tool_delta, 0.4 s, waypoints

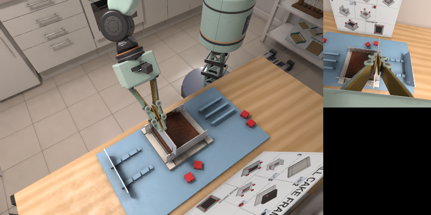R -37 623 384, 32 79 -52, -84 -2 -54, 2. Base. Camera 793, -4 81 59, 100 5 0

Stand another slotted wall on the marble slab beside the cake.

R491355501502500501498 B500500500
